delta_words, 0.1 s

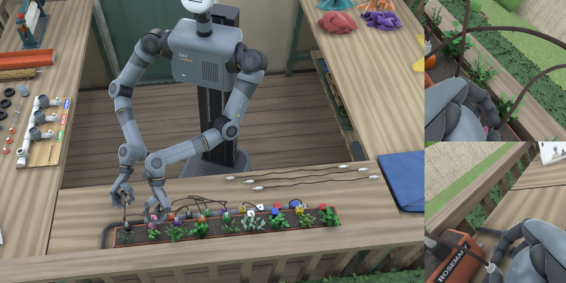R -387 1342 696, 45 52 -73, -89 20 -41, 0, tips 17 35 108, 25 57 109, 6 45 64, -14 43 56. L -270 1275 597, -55 53 -64, -83 -31 46, 0, tips 16 -35 108, 24 -53 109, 6 -45 64, -14 -43 57. Base. Camera 1412, -2 80 61, 100 3 0

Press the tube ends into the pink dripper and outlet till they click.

R right 0t502508497i499490493m500500500r500500500 L left 1 up 2 tipaway 0 open 1t502496498i500503498m500501502r500501501 B500500500
